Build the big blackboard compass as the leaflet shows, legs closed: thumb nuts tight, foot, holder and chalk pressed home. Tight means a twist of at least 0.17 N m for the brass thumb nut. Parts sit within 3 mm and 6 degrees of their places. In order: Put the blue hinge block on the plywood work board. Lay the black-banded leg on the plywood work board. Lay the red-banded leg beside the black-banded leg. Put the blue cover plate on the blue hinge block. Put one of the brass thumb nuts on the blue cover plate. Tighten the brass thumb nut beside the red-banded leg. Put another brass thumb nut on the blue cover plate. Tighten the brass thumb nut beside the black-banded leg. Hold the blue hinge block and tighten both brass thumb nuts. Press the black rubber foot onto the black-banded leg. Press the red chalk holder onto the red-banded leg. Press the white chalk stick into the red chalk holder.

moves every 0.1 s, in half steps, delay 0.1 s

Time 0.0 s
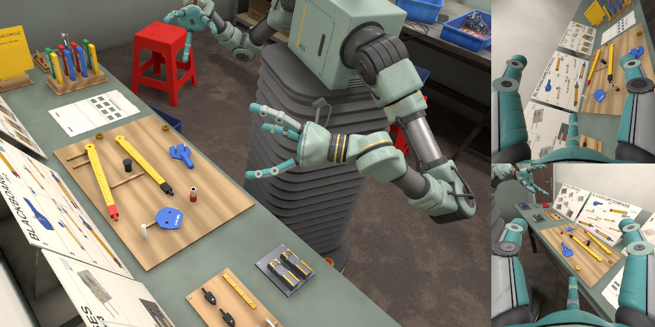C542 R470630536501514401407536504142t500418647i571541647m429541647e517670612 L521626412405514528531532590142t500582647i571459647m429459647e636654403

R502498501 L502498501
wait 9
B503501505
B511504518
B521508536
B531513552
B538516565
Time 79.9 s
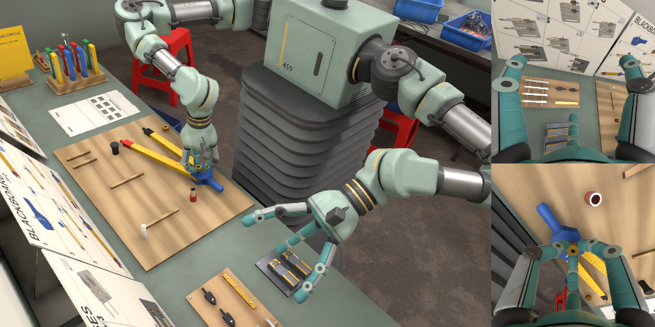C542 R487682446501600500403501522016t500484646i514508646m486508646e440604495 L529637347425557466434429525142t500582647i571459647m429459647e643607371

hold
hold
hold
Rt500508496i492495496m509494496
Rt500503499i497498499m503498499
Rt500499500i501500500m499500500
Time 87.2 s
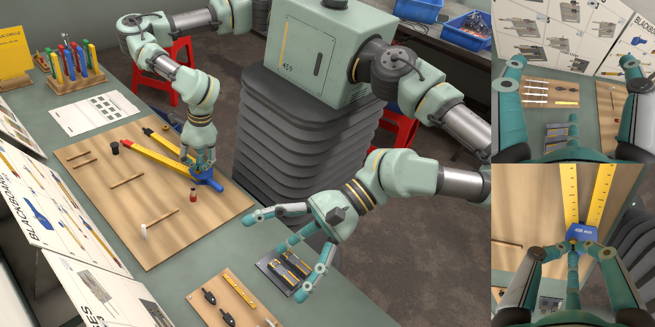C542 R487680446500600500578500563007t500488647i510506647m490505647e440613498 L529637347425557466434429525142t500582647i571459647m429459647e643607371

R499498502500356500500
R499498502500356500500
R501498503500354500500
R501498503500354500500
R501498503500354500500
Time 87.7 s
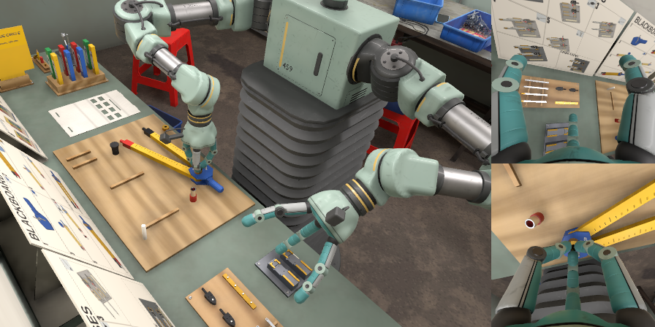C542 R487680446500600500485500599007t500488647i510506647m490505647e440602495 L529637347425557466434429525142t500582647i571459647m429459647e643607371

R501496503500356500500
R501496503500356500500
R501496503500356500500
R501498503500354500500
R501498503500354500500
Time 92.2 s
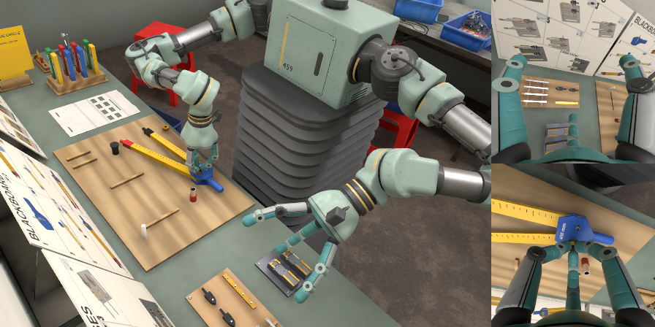C542 R487681446500600499550499414006t500488647i510506646m491506646e444633501 L529637347425557466434429525142t500582647i571459647m429459647e643607371

hold
hold
R500500504
R499492502503496499500m496500502
R499492502503458499500
R500492500500412500500i503503502
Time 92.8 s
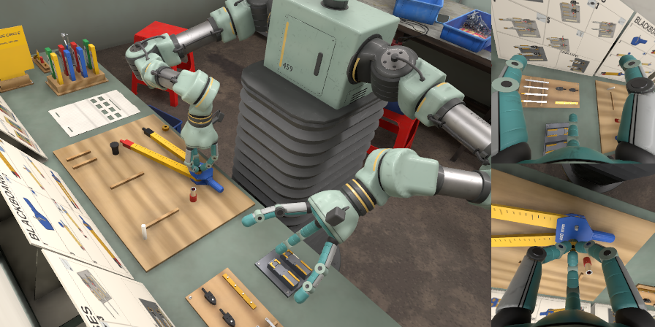C542 R487680446500600500548500412009t500488647i510508647m488505647e444634501 L529637347425557466434429525142t500582647i571459647m429459647e643607371

R501496503500376500500i500498500m501500500
R502496504500362500500i499497499m503500499
R501496503500358500500
R501496503500358500500i499498499m502500499
R499498502500358500500i499499499
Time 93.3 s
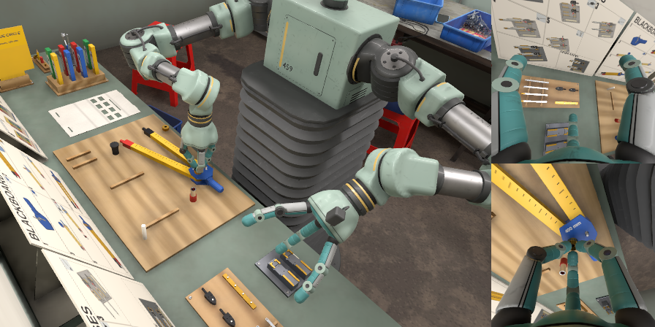C542 R487680446500600500600500492008t500488647i511507647m490506647e441623499 L529637347425557466434429525142t500582647i571459647m429459647e643607371

R500498504500358500500
R501498503500358500500
R501496503500356500500
R501498503500356500500
R501498503500356500500
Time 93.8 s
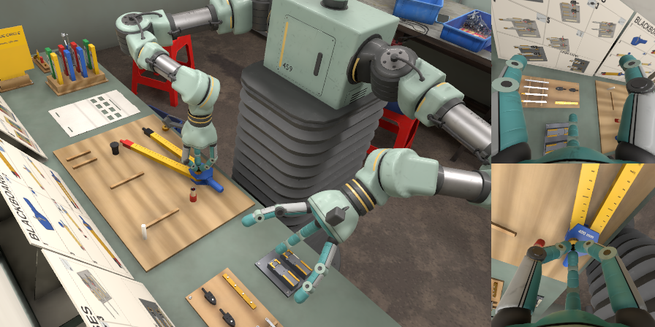C542 R487680446500600500558500581007t500488647i510506647m490506647e440612497 L529637347425557466434429525142t500582647i571459647m429459647e643607371

R501498503500358500500
R501498503500358500500
R500496504500358500500
R500498504500358500500
R501496503500358500500
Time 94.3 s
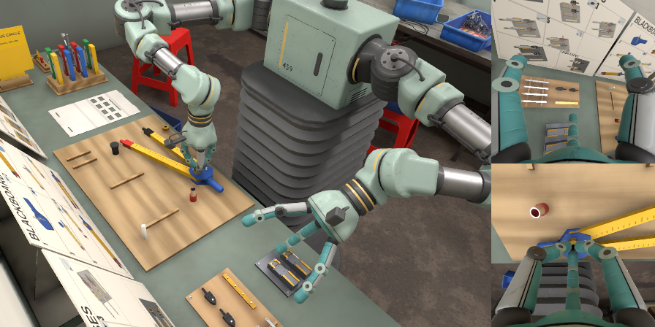C542 R487680446500600500471500596007t500488647i510506647m490506647e440603495 L529637347425557466434429525142t500582647i571459647m429459647e643607371

R501498503500358500500
R501498503500356500500
R499498502500356500500
R499498502500356500500
R501498503500358500500
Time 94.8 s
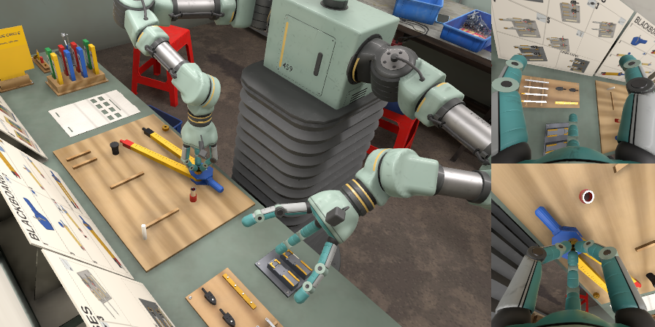C542 R487680446500600500401500514007t500488647i510506647m490506647e442592492 L529637347425557466434429525142t500582647i571459647m429459647e643607371

R501498503500358500500
R501496503500358500500
R501496503500358500500
R501498503500358500500
R499498502500356500500
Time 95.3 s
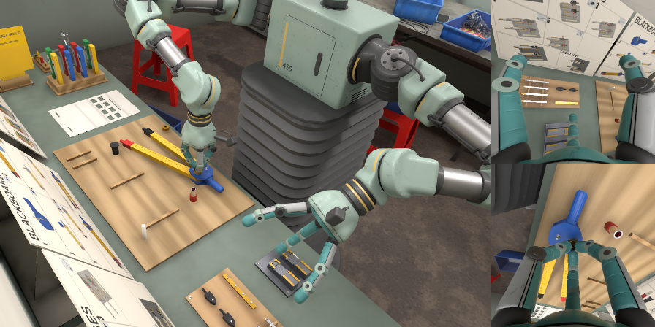C542 R487680446500600500429500430007t500488647i510506647m490506647e444586489 L529637347425557466434429525142t500582647i571459647m429459647e643607371

R500500504500364500500
R500506504500402500500
R500512507500454500500
R500512504500528500500
R501510506500588500500
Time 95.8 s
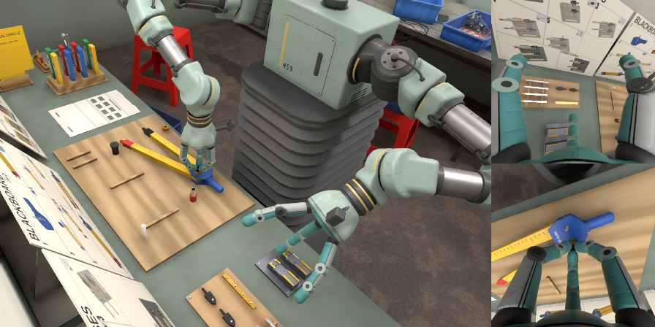C542 R486681446500600500490500400006t500488647i510505646m490505646e446581487 L529637347425557466434429525142t500582647i571459647m429459647e643607371

R501508506500630500500
R501508506500644500500
R501508506501648498500m499501501
R501508506501648498500i500502501
R501508506501648498500
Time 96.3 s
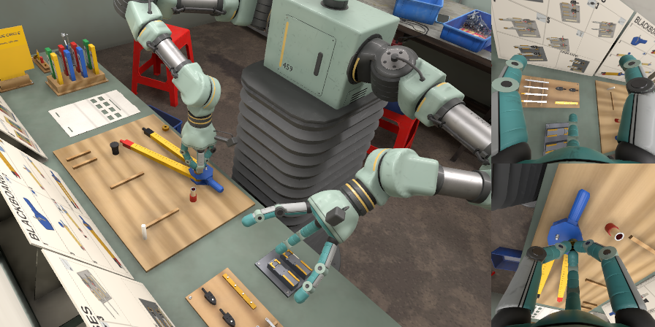C542 R486681446500600500419499442006t500488647i510505646m491506646e444586489 L529637347425557466434429525142t500582647i571459647m429459647e643607371

R500508504500648500500
R500508504500648500500
R500508504498650499500i500503501
R500508504498650499500
R500508504498648499500i501503502
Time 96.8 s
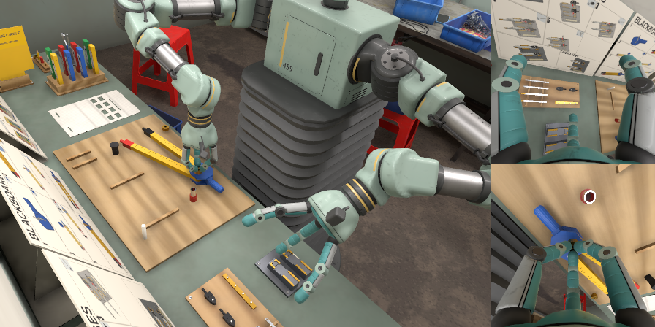C542 R487681446500600500414500551006t500488647i510505646m490506646e441598494 L529637347425557466434429525142t500582647i571459647m429459647e643607371

R500508504501648498500
R500508504501648498500i501503502m498501502
R500508504500650500500i501504502
R501508506500650500500
R501508506500648500500i502504502
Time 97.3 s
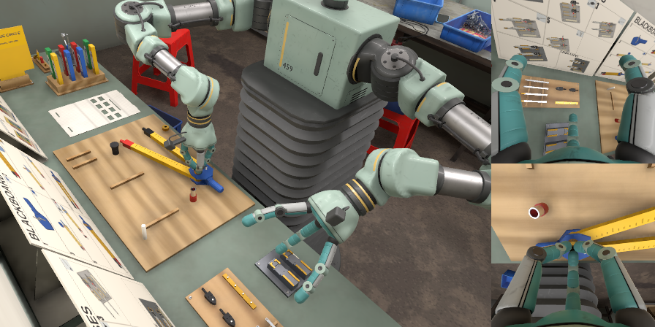C542 R486681446500600500500500600006t500488647i509505647m490506647e440608496 L529637347425557466434429525142t500582647i571459647m429459647e643607371

R501510506500648500500
R500510504500648500500
R500510504500648500500
R500510504500650500500
R500510504500650500500
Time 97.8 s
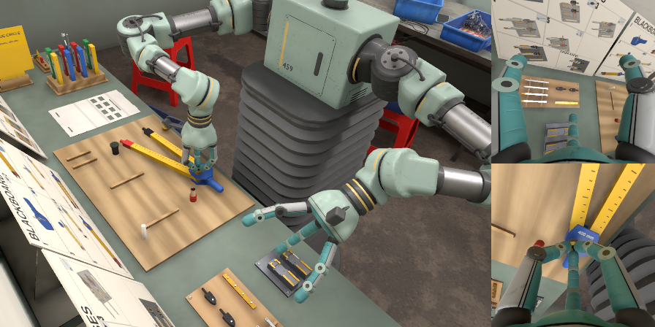C542 R486681446500600500581500559006t500488647i509505647m491506647e440616498 L529637347425557466434429525142t500582647i571459647m429459647e643607371

R500510504500650500500i503505502
R500510504500648500500m497500502
R500510504500648500500e514552509
R501510506500648500500e510540506
R501510506500648500500e513540506
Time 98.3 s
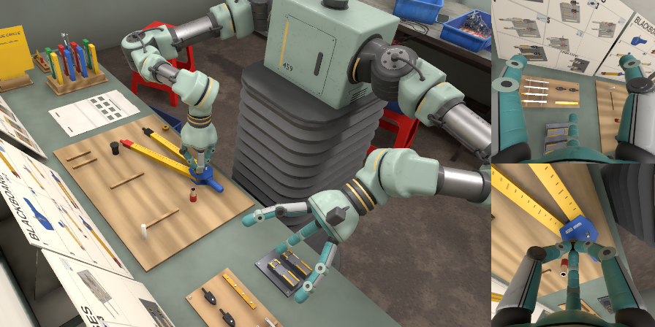C542 R486681446500600500592500460006t500488647i510505646m491506647e442627500 L529637347425557466434429525142t500582647i571459647m429459647e643607371

R501510506500642500500
R501508506501602498500
R500508504501558498500m496500502
Ri503505502
hold
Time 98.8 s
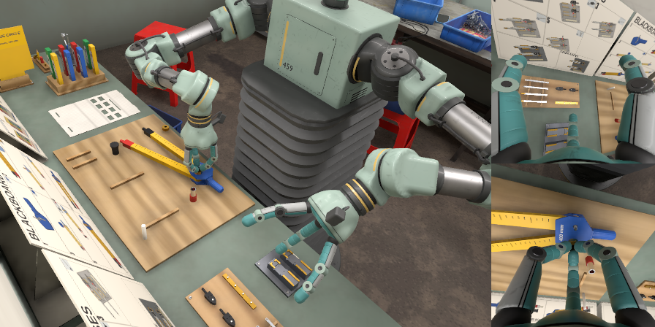C542 R486681446500600499539499408006t500488647i510505646m491506647e444634501 L529637347425557466434429525142t500582647i571459647m429459647e643607371

Rm495500502
Ri503505502
R501504506
R501496503
R501492503502478501500i503505502m494500502
R502492501502432501500
R501494503500390500500i499498499m497501500
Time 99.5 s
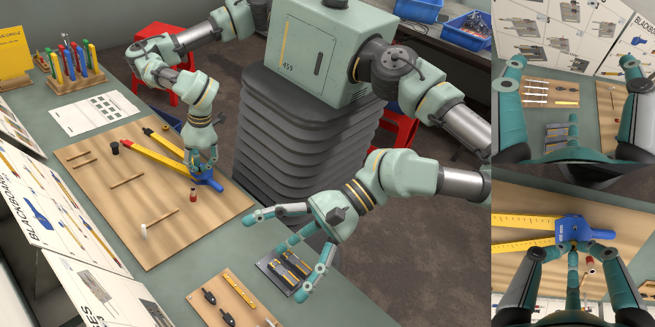C542 R487681446500600500540500409010t500488647i512509648m489505647e444633501 L529637347425557466434429525142t500582647i571459647m429459647e643607371

R501496503500364500500i498496499m503500499
R500496504500358500500
R501496503500356500500
R501498503500356500500i499499499m502500499
R501498503500356500500
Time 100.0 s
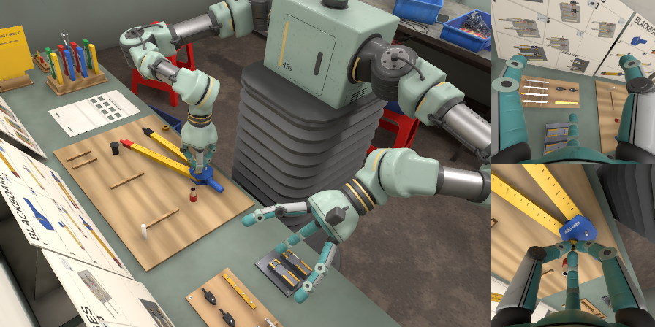C542 R487680446500600500597500474008t500488647i511506647m489505647e441623499 L529637347425557466434429525142t500582647i571459647m429459647e643607371

R501498503500354500500
R501496503500354500500
R501498503500354500500
R501498503500356500500
R501498503500356500500
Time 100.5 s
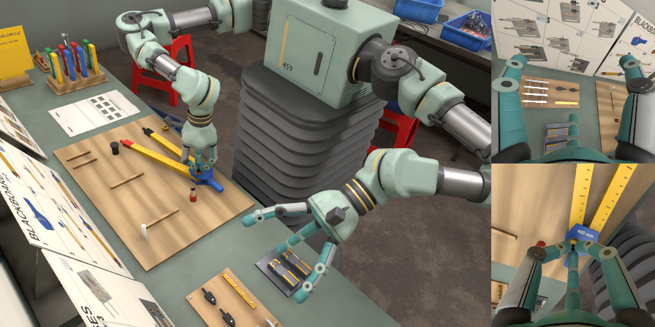C542 R487680446500600500571500571007t500488647i510506646m490506646e440612497 L529637347425557466434429525142t500582647i571459647m429459647e643607371

R499496502500356500500
R499496502500354500500
R499498502500354500500
R501498503500354500500
R501498503500356500500
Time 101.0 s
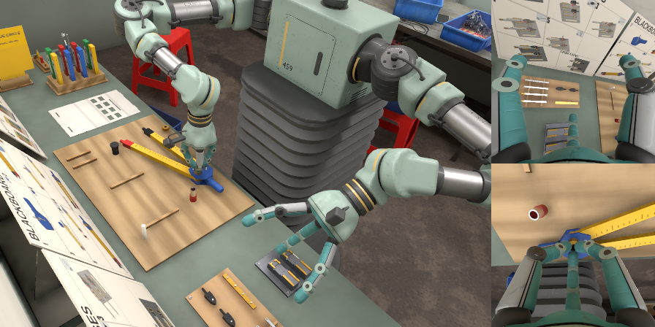C542 R487680446500600500474500597007t500488647i510506646m490506646e440602495 L529637347425557466434429525142t500582647i571459647m429459647e643607371

R501498503500356500500
R501498503500356500500
R500498504500354500500
R500498504500354500500
R500498504500354500500
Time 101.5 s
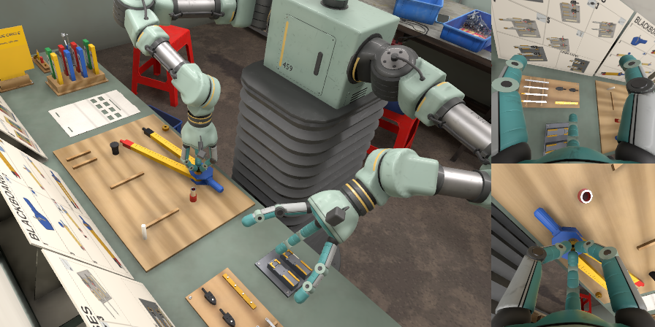C542 R487680446500600500404500527007t500488647i510506646m490506646e442592492 L529637347425557466434429525142t500582647i571459647m429459647e643607371

R501498503500356500500
R501498503500356500500
R502496501500356500500
R499496502500354500500
R501498503500354500500
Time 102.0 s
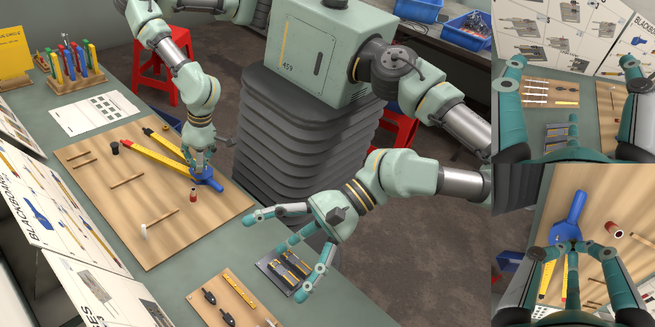C542 R487680446500600500436500423007t500488647i510506646m490506646e445582488 L529637347425557466434429525142t500582647i571459647m429459647e643607371

R500502504500380500500
R500510504500424500500
R500514504500492500500
R500512504500560500500
R500508504500610500500
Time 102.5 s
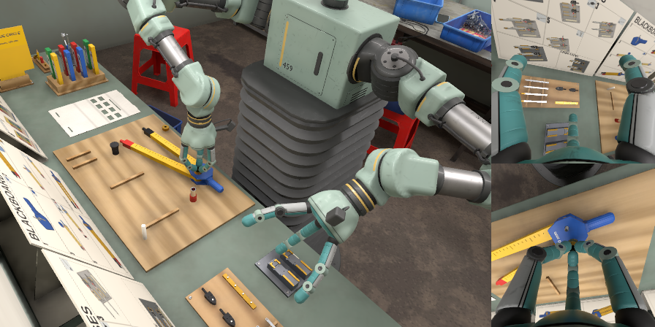C542 R487681446500600500493500400006t500488647i510505646m490505646e447580486 L529637347425557466434429525142t500582647i571459647m429459647e643607371

R500508507500636500500
R501508506500644500500i500502501m499501501
R501508506501646498500i500502502
R501508506501646498500m499501502
R500508504501646498500i501502502
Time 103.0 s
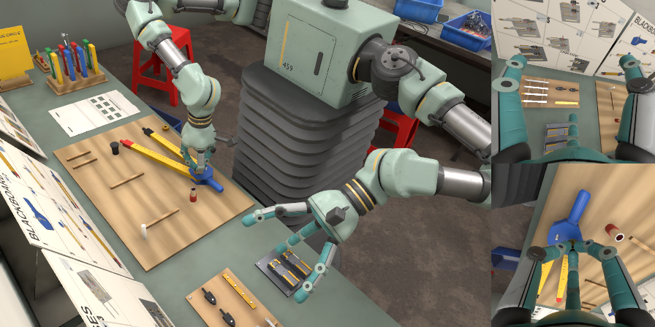C542 R487681446499600499419499441006t500488647i510505646m490506646e444586489 L529637347425557466434429525142t500582647i571459647m429459647e643607371

R498508506500646500500i501503502
R500508504500646500500
R501510506500646500500m498500502
R501510506498646499500
R501510506498648499500i501504502
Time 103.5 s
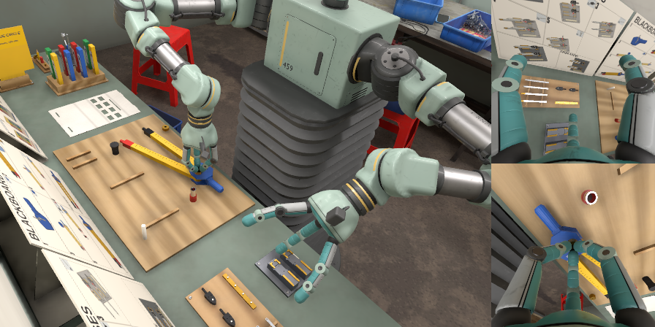C542 R486681446499600500408499538006t500488647i509504647m491506646e441595492 L529637347425557466434429525142t500582647i571459647m429459647e643607371

R500510504498648499500i502504501
R500510504501646498500
R500510504501646498500m497501501
R500510504500646500500i501504501
R500510504500646500500m496501502
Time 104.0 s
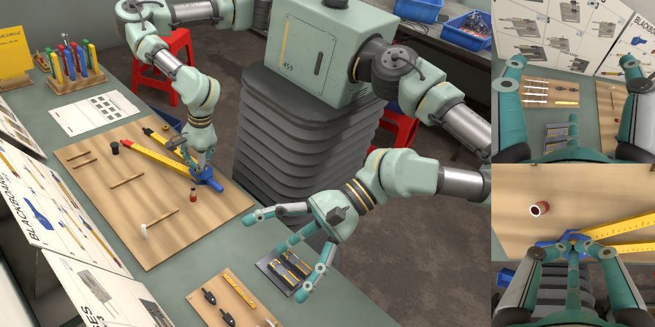C542 R487681446500600500495500600006t500488647i510505646m492506646e440608496 L529637347425557466434429525142t500582647i571459647m429459647e643607371

R500508504500646500500
R500508504500646500500m496500502
R500508504500648500500i502504502
R500508504500648500500m495500502
R500508504500646500500i502504502
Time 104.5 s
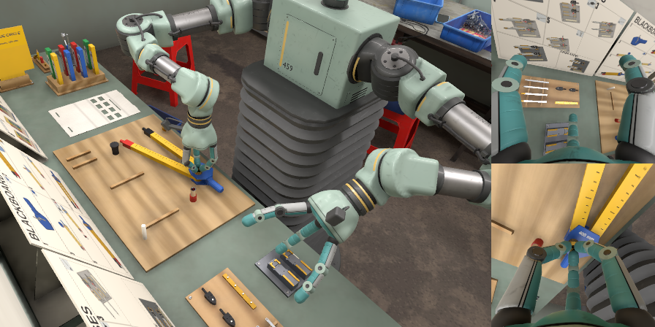C542 R487681446500600500577500564006t500488647i510506646m491506646e440616498 L529637347425557466434429525142t500582647i571459647m429459647e643607371

R500508504500646500500
R500508504500646500500
R500508504500646500500
R500508504500646500500m495500503
R500508504500646500500
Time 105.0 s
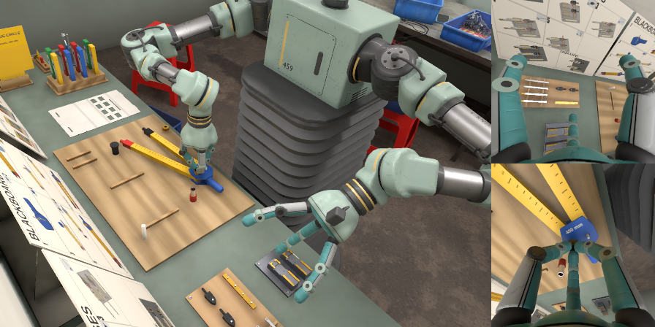C542 R487681446500600500594500467006t500488647i509506646m491506646e442627501 L529637347425557466434429525142t500582647i571459647m429459647e643607371

R500508504500622500500i503504503m494500503
R500508504502580501500
hold
R500510504
hold
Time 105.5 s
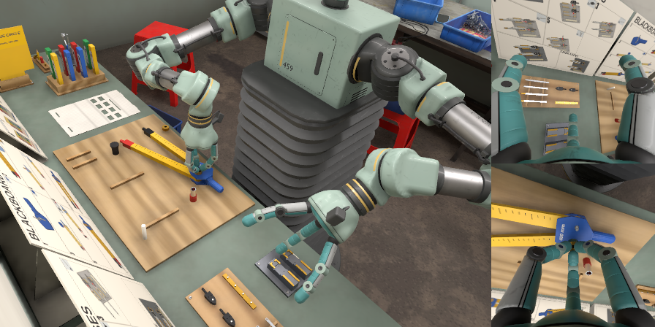C542 R487681446500600499547500412006t500488647i509506647m491506647e445635501 L529637347425557466434429525142t500582647i571459647m429459647e643607371

Ri504505502m493501502
R500508504
R500500504
R499492502500494500500i505505503
R499492502500460500500
R500492500500418500500i503501502m497500502
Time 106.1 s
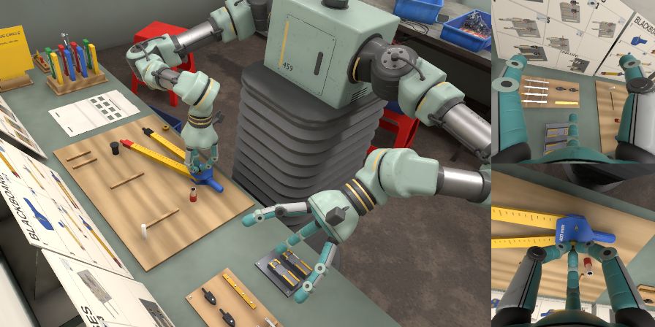C542 R487681446500600500547500412009t500488647i510508647m488506647e445634501 L529637347425557466434429525142t500582647i571459647m429459647e643607371

R501494503500384500500i498497499m503500499
R501496503500370500500i497496498m505499498
R500498504500368500500
R501498503500368500500m503500499
R501498503500368500500
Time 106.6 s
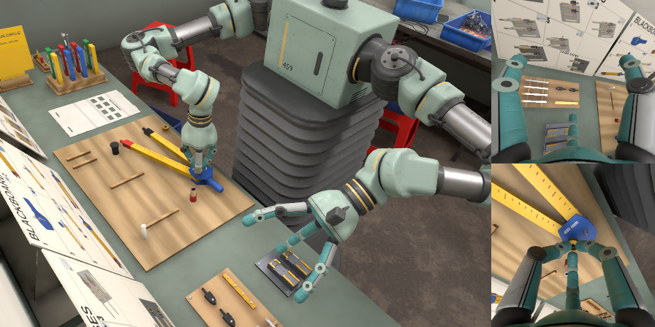C542 R487681446500600500597500476008t500488647i511506647m489506647e441624500 L529637347425557466434429525142t500582647i571459647m429459647e643607371

R501496503500366500500
R501498503500366500500
R501496503500366500500
R501498503500368500500
R501498503500368500500
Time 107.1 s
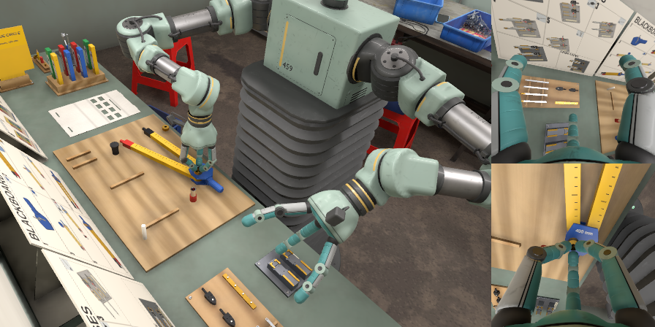C542 R487681446500600500575500566008t500488647i511506647m490506647e440614498 L529637347425557466434429525142t500582647i571459647m429459647e643607371

R501498503500368500500
R501498503500366500500
R499496502500366500500
R499498502500366500500
R499498502500368500500
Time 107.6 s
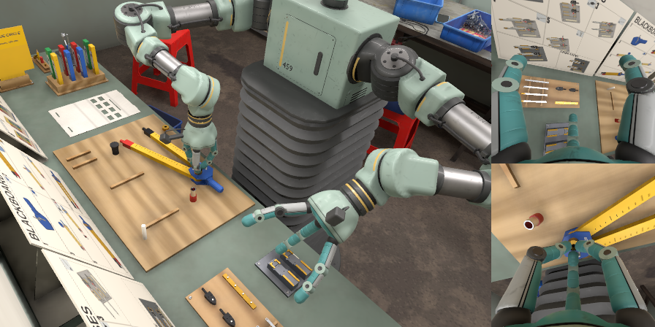C542 R487681446500600500490500599008t500488647i511506647m490506647e440604495 L529637347425557466434429525142t500582647i571459647m429459647e643607371

R500500504500374500500
R501504506500410500500
R500510507500458500500
R501512506500528500500
R500508504500584500500
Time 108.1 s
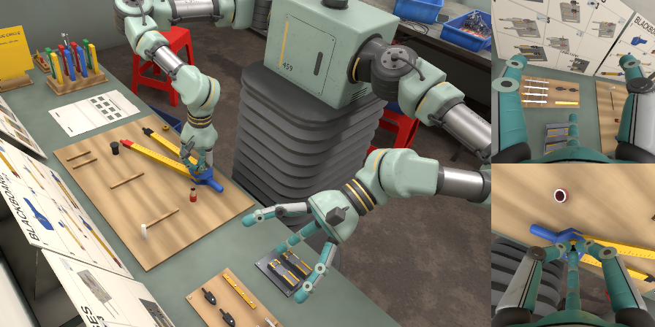C542 R487681446500600500430500572007t500488647i510506647m490506647e440599494 L529637347425557466434429525142t500582647i571459647m429459647e643607371

R500508504500620500500
R501506506499636497500
R502506504498638499500m501498499
R502506504498640499500
R502506504500640500500i499503501
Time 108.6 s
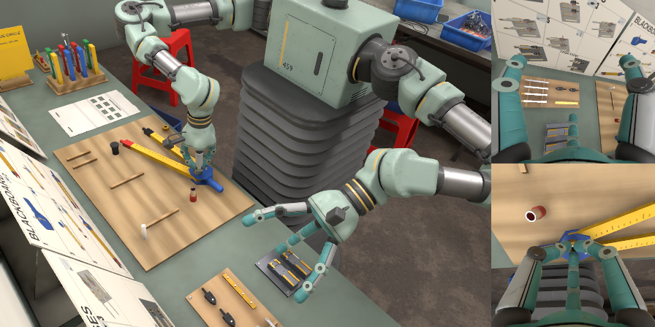C542 R486681446500600500496500600007t500488647i510504646m489507647e440606496 L529637347425557466434429525142t500582647i571459647m429459647e643607371

R501506503501640498500m502497499
R501506503501640498500i500504502
R501506503498640499500
R501506503498640499500i500504502
R501506503498640499500i500505502
